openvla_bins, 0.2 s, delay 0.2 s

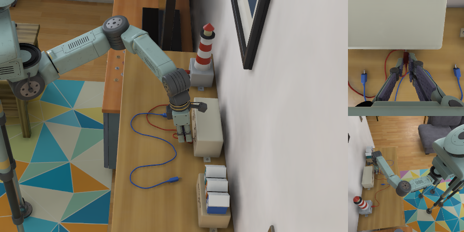R 37 66 1677, 12 69 72, 2 72 -69, 12. Base. Camera 1287, 9 -69 -71

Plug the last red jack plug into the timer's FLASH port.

131 128 128 128 129 127 0 128 128 128
